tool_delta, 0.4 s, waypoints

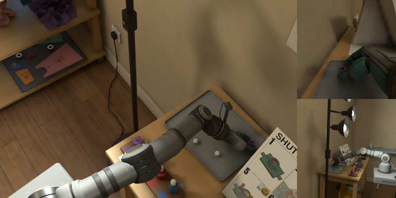R 348 1196 638, 69 65 32, 42 0 -91, 15, tips 13 20 104, 13 58 105, 5 37 62. Base. Camera 1214, 0 83 56, 100 0 0

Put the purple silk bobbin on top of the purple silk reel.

R499500502500500500491t500506500i500492500m500500500 B500500500
